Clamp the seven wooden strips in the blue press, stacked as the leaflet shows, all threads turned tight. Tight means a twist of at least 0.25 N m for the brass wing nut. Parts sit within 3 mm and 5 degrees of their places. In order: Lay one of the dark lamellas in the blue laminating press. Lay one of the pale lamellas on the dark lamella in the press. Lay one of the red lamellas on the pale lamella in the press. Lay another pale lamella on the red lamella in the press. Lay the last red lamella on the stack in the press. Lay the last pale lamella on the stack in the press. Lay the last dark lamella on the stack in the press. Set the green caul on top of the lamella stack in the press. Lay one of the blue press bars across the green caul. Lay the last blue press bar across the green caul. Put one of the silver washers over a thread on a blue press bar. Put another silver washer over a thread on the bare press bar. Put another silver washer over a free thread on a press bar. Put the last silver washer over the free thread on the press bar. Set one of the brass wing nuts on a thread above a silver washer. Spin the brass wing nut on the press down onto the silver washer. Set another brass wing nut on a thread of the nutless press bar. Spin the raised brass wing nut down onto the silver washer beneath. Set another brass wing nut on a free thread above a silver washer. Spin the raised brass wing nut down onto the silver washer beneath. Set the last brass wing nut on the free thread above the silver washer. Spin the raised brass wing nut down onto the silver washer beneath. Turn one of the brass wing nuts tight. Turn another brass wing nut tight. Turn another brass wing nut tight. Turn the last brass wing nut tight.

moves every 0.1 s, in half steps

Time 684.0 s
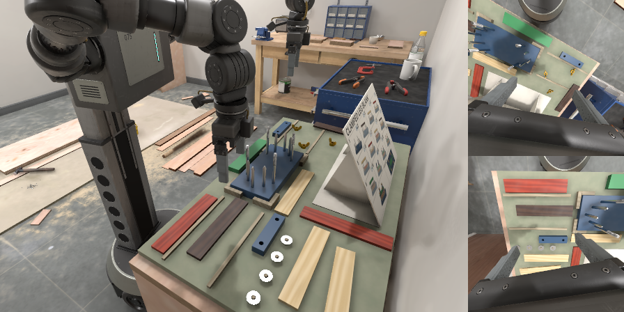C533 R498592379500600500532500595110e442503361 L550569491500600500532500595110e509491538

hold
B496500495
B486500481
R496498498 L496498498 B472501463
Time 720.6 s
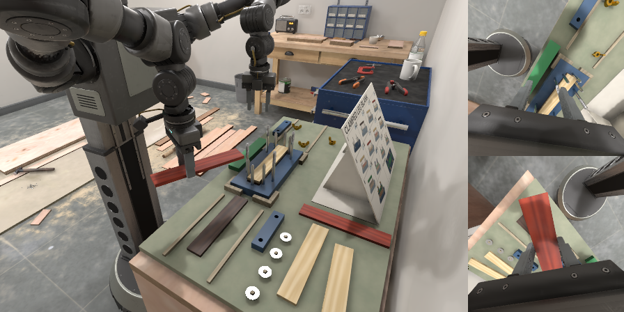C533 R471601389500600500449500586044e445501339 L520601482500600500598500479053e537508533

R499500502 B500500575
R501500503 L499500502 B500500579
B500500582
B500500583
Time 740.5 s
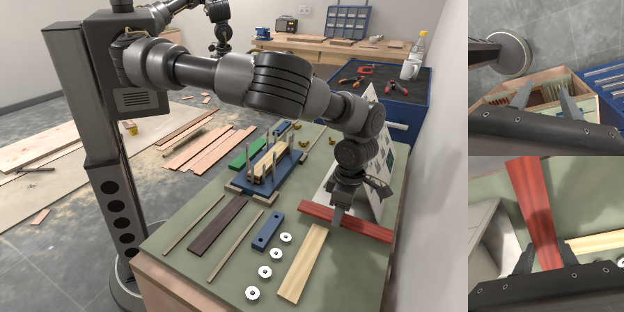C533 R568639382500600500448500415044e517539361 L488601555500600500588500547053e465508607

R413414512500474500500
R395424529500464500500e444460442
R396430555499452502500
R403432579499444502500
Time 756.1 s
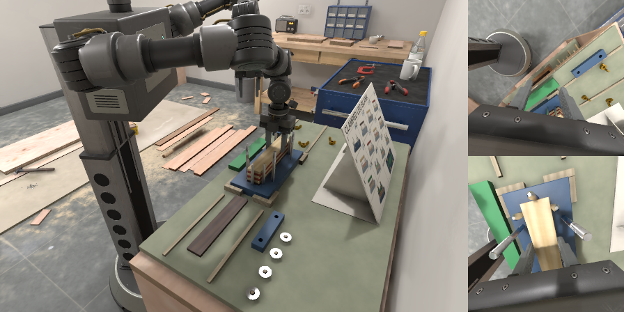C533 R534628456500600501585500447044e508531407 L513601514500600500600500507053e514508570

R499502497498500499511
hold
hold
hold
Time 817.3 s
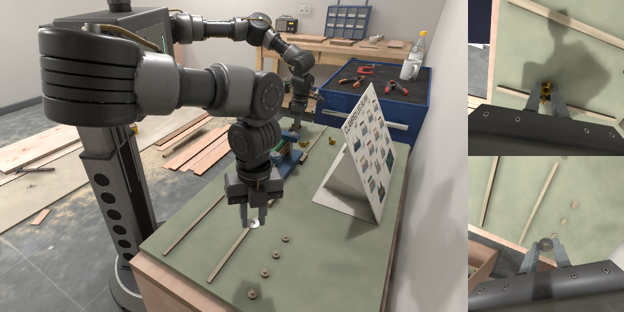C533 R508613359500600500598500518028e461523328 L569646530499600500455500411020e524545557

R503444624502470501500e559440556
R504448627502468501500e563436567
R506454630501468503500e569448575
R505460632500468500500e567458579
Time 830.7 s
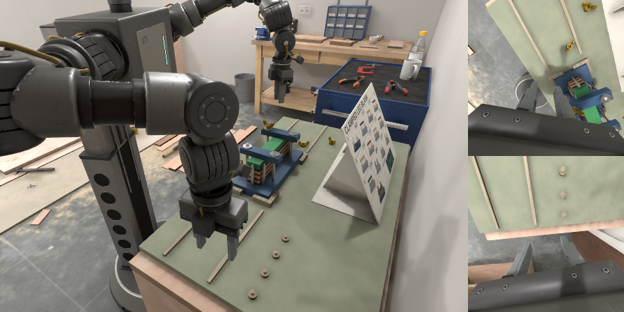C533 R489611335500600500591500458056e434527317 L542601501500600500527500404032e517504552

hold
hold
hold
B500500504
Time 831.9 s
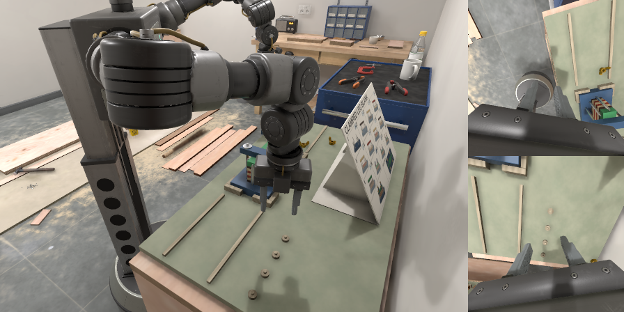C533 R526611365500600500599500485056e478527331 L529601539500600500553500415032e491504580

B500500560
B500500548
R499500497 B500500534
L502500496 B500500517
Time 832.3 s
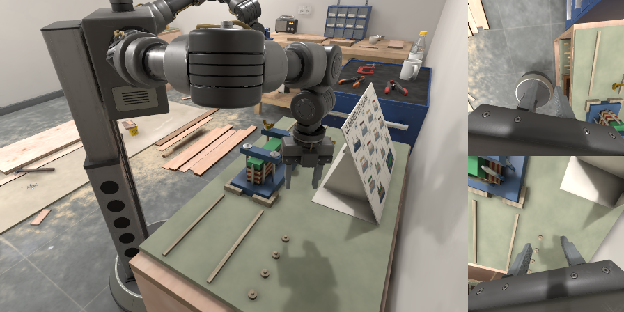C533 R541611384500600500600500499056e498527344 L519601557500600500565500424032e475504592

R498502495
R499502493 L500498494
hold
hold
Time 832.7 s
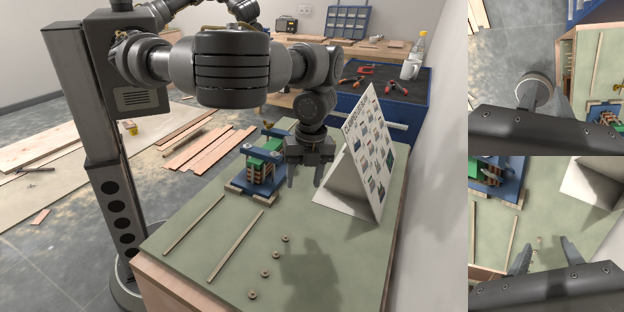C533 R541611384500600501600500500056e499527344 L518601557500600500565500424032e474504592

hold
hold
L500500500
hold
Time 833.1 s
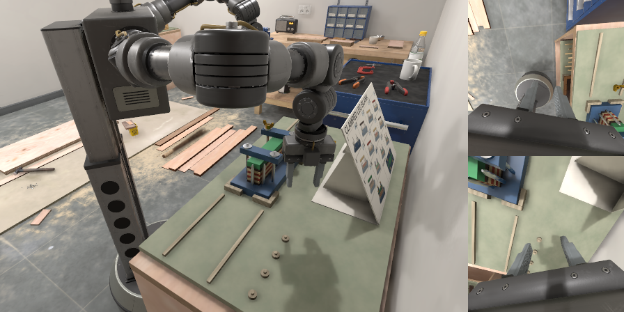C533 R541611384500600500600500500056e499527344 L518601557500600500565500424032e474504592

hold
hold
R510500470500510500500
R520500435500520500500
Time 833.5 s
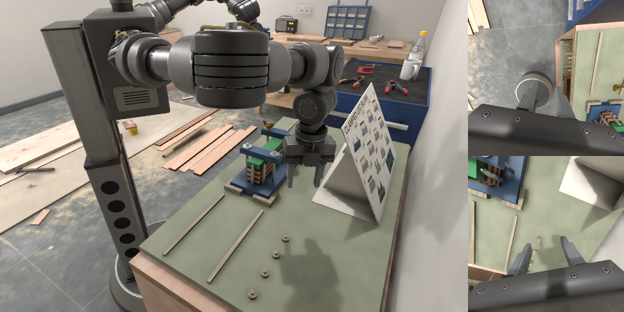C533 R542611382500600500600500498056e498527343 L518601557500600500565500424032e474504592

R529502402500528500500
R534504384500532500500
R536508374498536499500
R534512374498536499500
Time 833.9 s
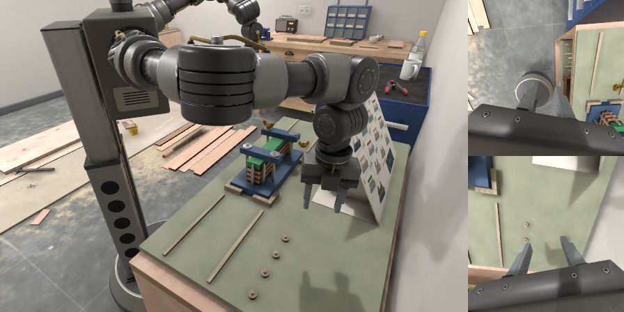C533 R548612360500600501597500477056e493531340 L518601557500600500565500424032e474504592

R532518375498536499500e507502505
R528524373497536501500
R515530374498534499500
R499540374498530499500
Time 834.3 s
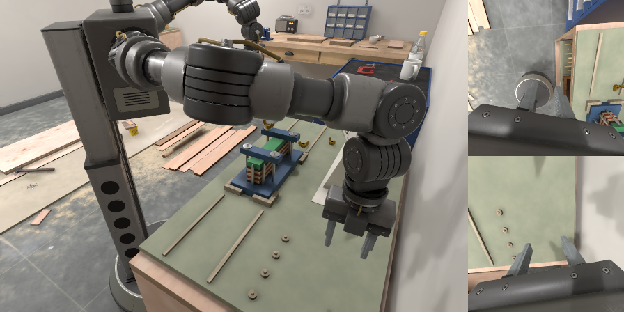C533 R554616336499600501589501454056e496532341 L518601557500600500565500424032e474504592

R483548377498524499500
R478552383498518499500
R484558396498512499500
R497560417498506499500
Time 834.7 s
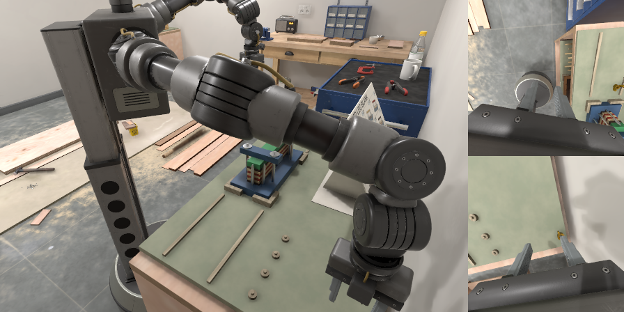C533 R550627312500600501581501442056e500538344 L518601557500600500565500424032e474504592

R503552450
R503540477
R502522494
hold
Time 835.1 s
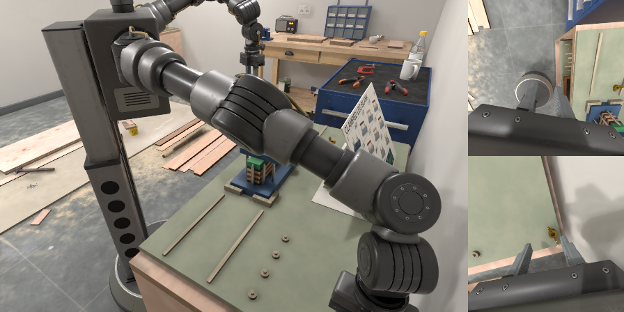C533 R550635306500600501581501441056e506547349 L518601557500600500565500424032e474504592

hold
R499500502
hold
hold
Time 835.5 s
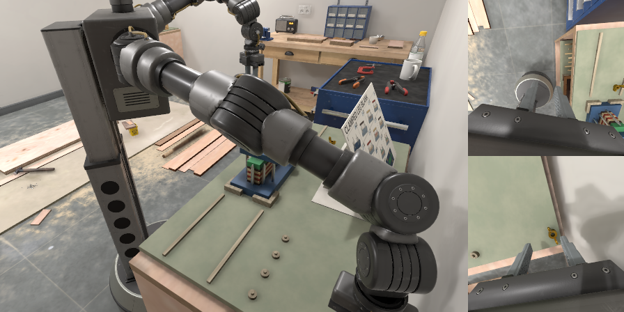C533 R550635306500600500581500441056e506547349 L518601557500600500565500424032e474504592

hold
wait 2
R499500497
hold
hold
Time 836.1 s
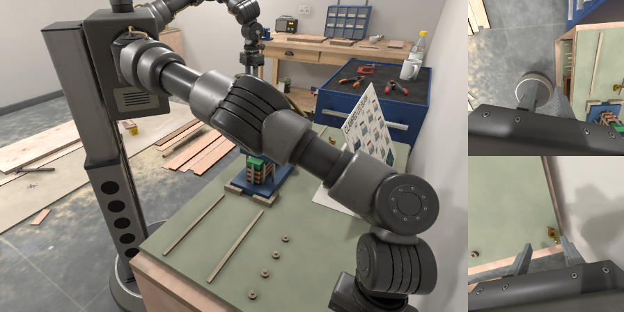C533 R550635305500600500581500441056e506547349 L518601557500600500565500424032e474504592

hold
R502510501500496500500e501508507
R502522501498490499500e506520507
R502538501498490499500e503528508
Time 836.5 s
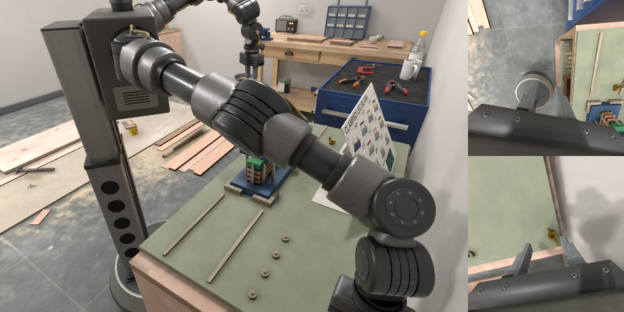C533 R550638305500600500583500444056e506549350 L518601557500600500565500424032e474504592

R502544501500492500500e503530508
R502540501e505528509
R500530500e502522505
R498516499e499514502
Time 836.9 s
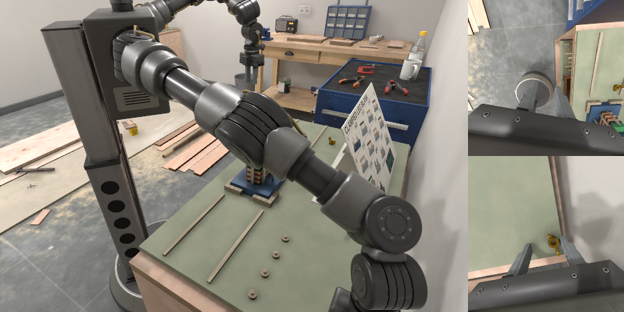C533 R551645305500600500585500447056e507555351 L518601557500600500565500424032e474504592

R500508500e499508502
Re499504502
hold
hold
R499500502500500500460
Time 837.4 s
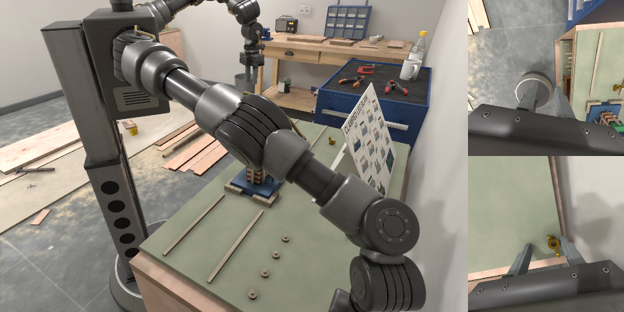C533 R551646305500600500584500447056e507556352 L518601557500600500565500424032e474504592

R499498502500500500460
R500498500500500500460
R500498500500500500460
R500500500500498500462
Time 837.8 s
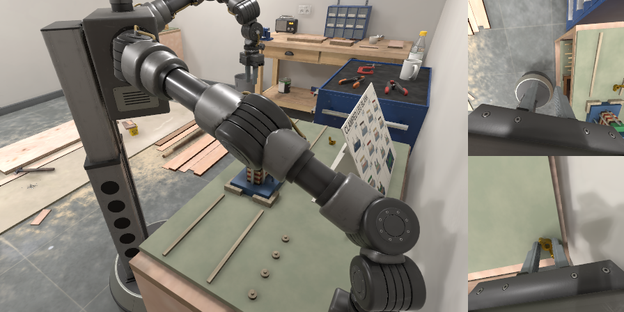C533 R551646306500600500585500447019e507556352 L518601557500600500565500424032e474504592

hold
hold
hold
hold
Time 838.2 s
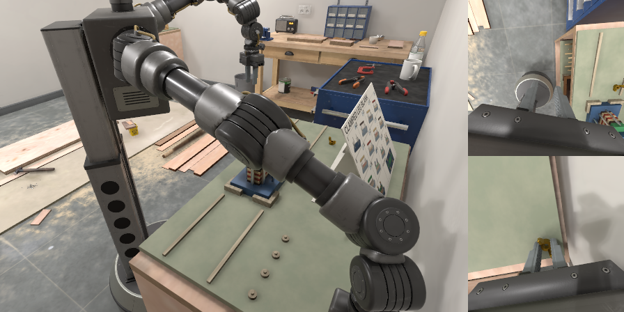C533 R551646306500600500585500447019e507555352 L518601557500600500565500424032e474504592

hold
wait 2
R499476502
R499450508500502500500
R496426531
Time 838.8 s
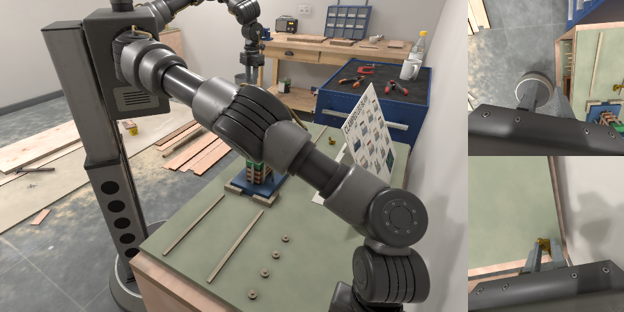C533 R551640306500600500584500446019e506551350 L518601557500600500565500424032e474504592

R493420560
R497420592
R502428611502496501500
R510434623502494501500
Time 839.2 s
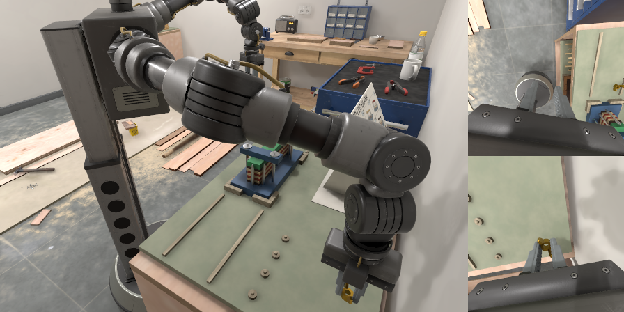C533 R551625325501600500585499448019e496537341 L518601557500600500565500424032e474504592

R512436624501490503500
R508438629499490502500
R497444628500488500500
R486448630502488501500e504472506
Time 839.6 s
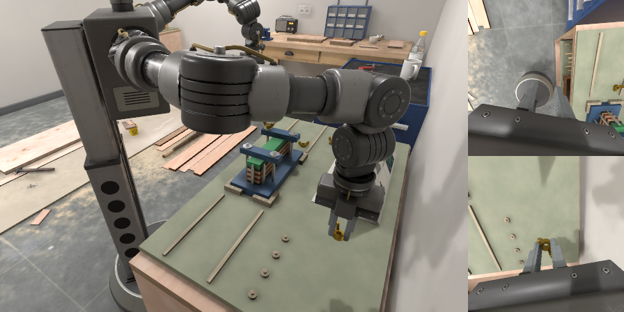C533 R552613350501600499589499454019e494533340 L518601557500600500565500424032e474504592

R476452628502488501500e507462509
R469454630501488503500e517458518
R462456629501488503500e520462521
R460458630501488503500e524462525
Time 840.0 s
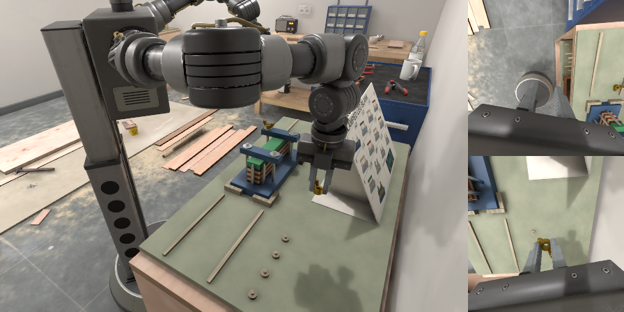C533 R546604375501600499593499462019e496526342 L518601557500600500565500424032e474504592

R458462630502488501500e528458531
R454468630502486501500e536446545
R450474629503486503500e542444556
R447484630501486503500
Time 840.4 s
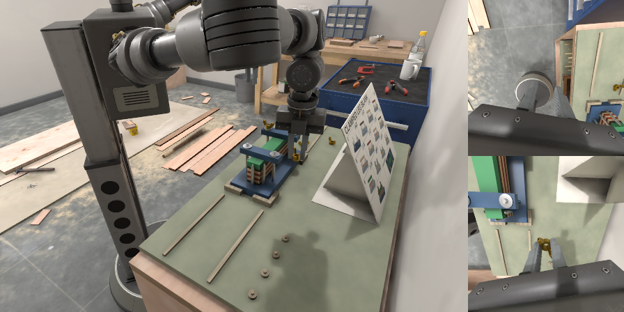C533 R537598400501600499596499471019e503516350 L518601557500600500565500424032e474504592

R450496629501486503500
R455522611501488503500
R463544586503492503500
R477552551
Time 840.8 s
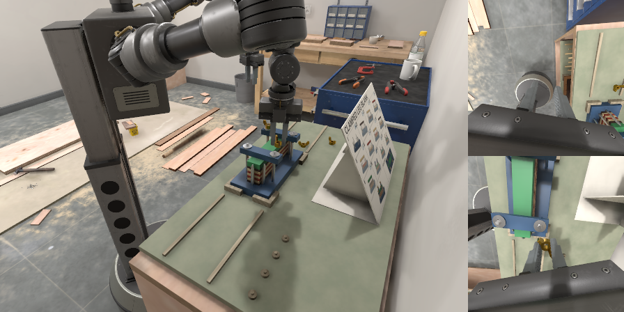C533 R529603420500600499598500478019e514512364 L518601557500600500565500424032e474504592

R488546523502498501500e523516522
R495528507
hold
R497502501
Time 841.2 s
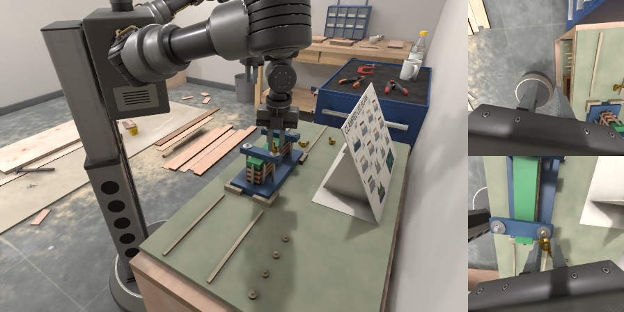C533 R528608421500600500598500479019e517514367 L518601557500600500565500424032e474504592

hold
hold
hold
R501502513502500501500
R503506525
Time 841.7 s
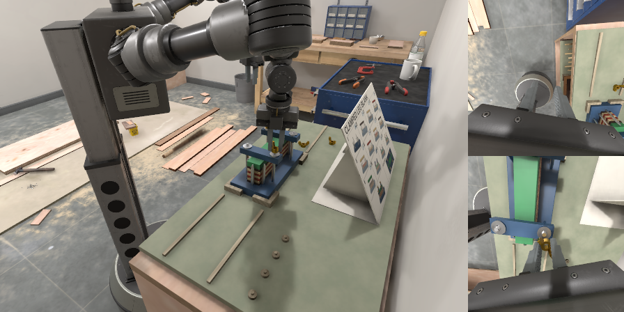C533 R528608422500600500598500479019e517515368 L518601557500600500565500424032e474504592

R504508523
R504508512
R500508504
R498510499
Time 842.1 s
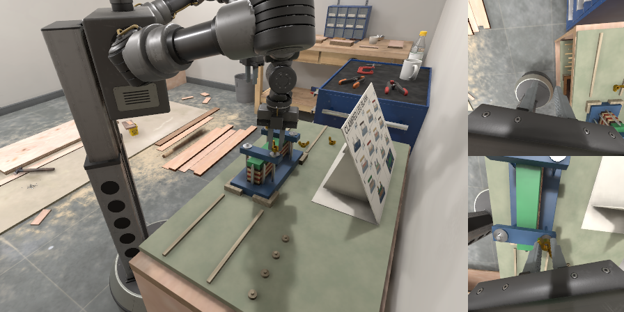C533 R529610426500600500598500479019e519515371 L518601557500600500565500424032e474504592

R498510499
R500510500
hold
R499502502
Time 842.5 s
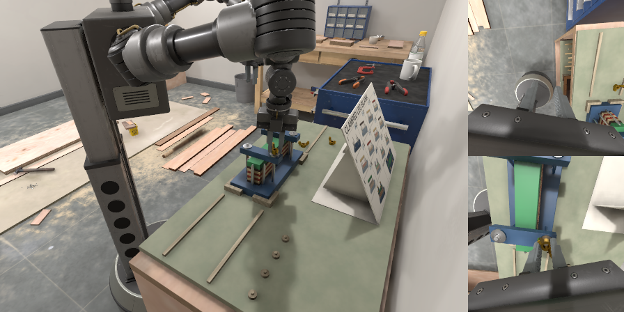C533 R529611425500600500598500479019e520516371 L518601557500600500565500424032e474504592

hold
hold
R500502500500546500500
R500502500500594500500e500500500
R500502500500620500500
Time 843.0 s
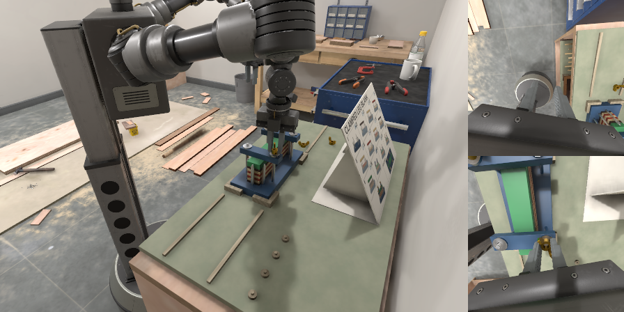C533 R529611425500600500587500451019e520517371 L518601557500600500565500424032e474504592

R500502500500620500500
R499502502501622503500e500502500
R499502502501614503535
R499502502500576500500
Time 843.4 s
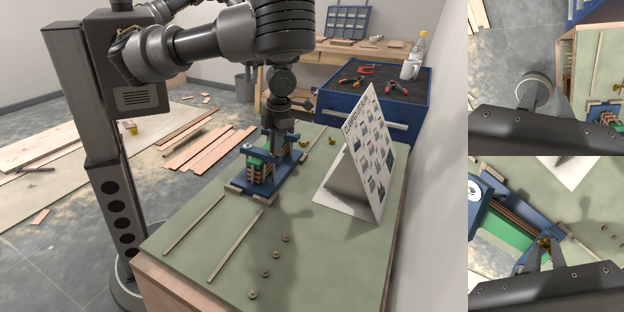C533 R529611425500600501524501403022e520517371 L518601557500600500565500424032e474504592

R499502502500532500500
hold
hold
hold
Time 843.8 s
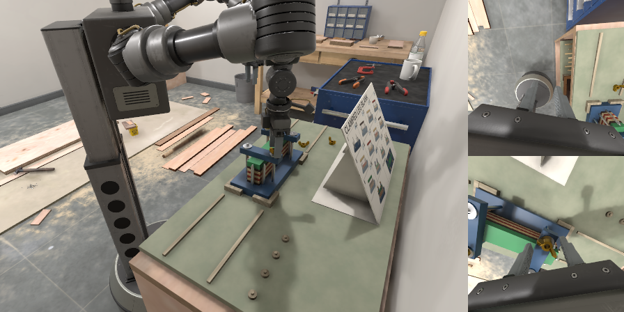C533 R529612425500600501510501400054e520517371 L518601557500600500565500424032e474504592

R506496496
R534490481
R554484462
R535488434
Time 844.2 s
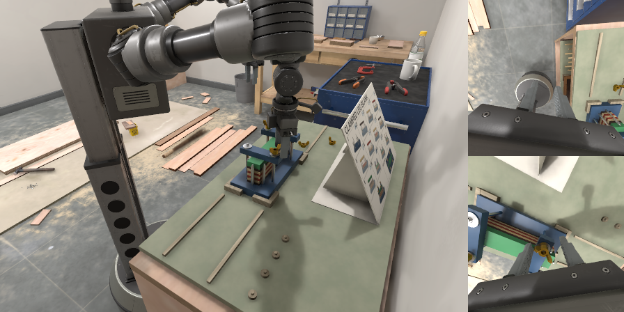C533 R535610422500600501510501400054e518517368 L518601557500600500565500424032e474504592

R490494425
R435500452e461504447
R408500499
R439500549
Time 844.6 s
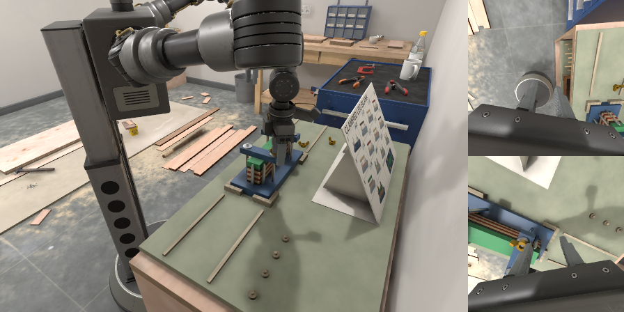C533 R527609413500600501510501400053e511518359 L518601557500600500565500424032e474504592

R500500574
R561500551
R590500506
R558500452
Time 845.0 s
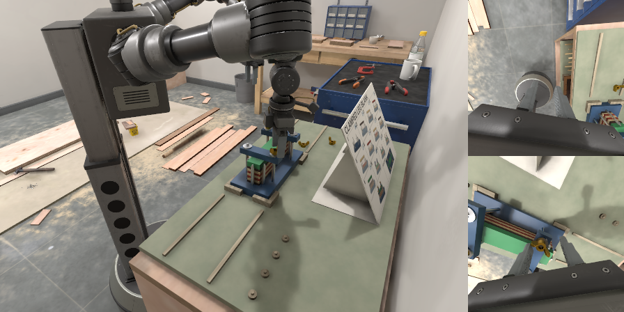C533 R533609422499600500510500401054e518517367 L518601558500600500565500424032e474504592

R500502425e458510440
R437502448e460506445
R408500497e484496485
R440498551
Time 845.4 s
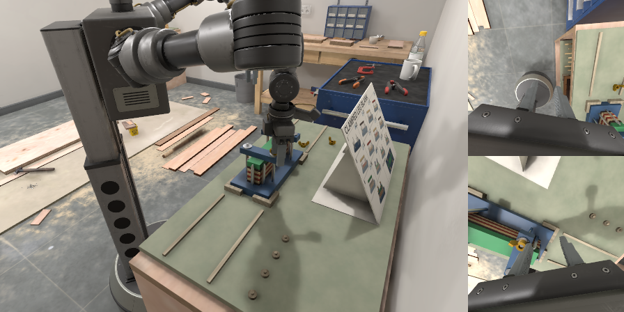C533 R529610412500600501510501400054e512518359 L518601557500600500565500424032e474504592

R500500575
R563500552
R589500504
R559500451
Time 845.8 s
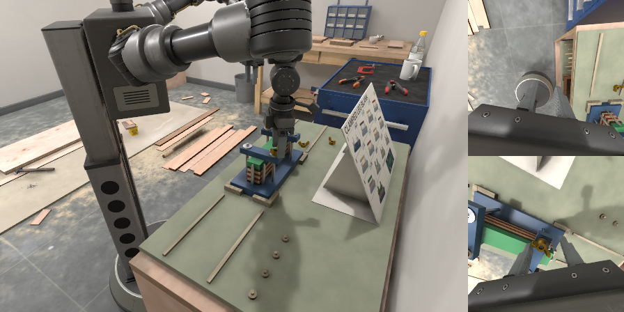C533 R533610422499600500510500401054e518517368 L518601558500600500565500424032e474504592

R499502424
R437502448e461508447
R408502497
R443500550
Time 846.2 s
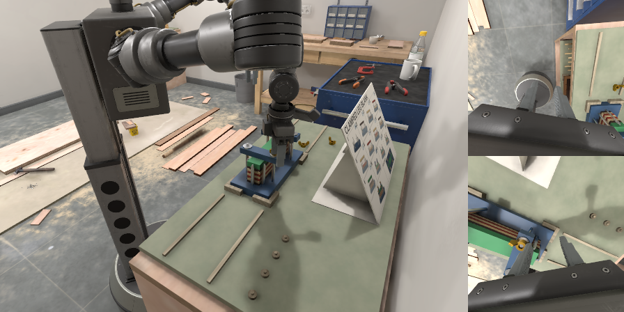C533 R526610413500600501510501400053e512518359 L518600556500600500565500424032e474504592

R500498575
R562500549
R591500509
R568500476e497500497
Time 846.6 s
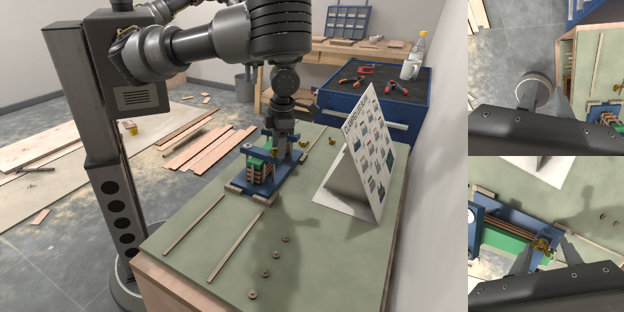C533 R534610422500600500510500401054e518517368 L518601558500600500565500424032e474504592

R523500470
R498500480
hold
hold
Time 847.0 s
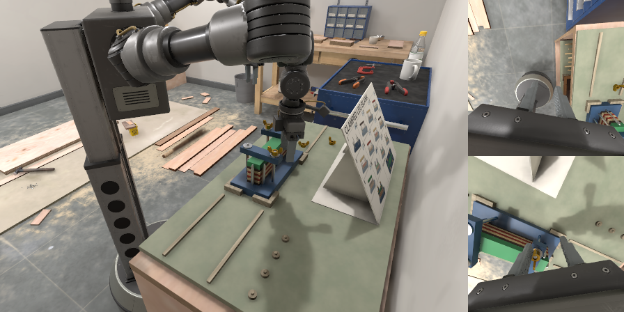C533 R537610418500600501510501400054e516517365 L518601557500600500565500424032e474504592

hold
hold
R500500500
R500496500
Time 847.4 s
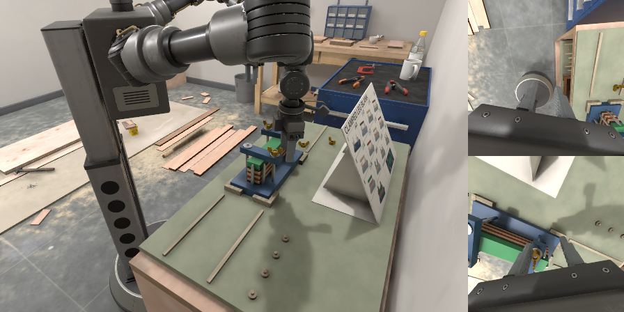C533 R536610418500600501510501400054e516517366 L518601557500600500565500424032e474504592

R500474500
R501448498500500500496
R506426491
R510418487498500499500
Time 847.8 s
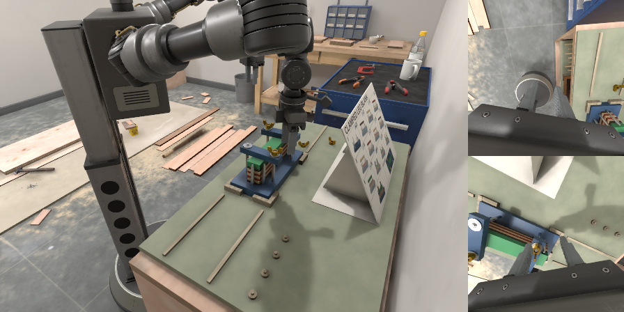C533 R537602417500600501510501401054e514513364 L518601557500600500565500424032e474504592

R512430486
R511452489
R507474492
hold
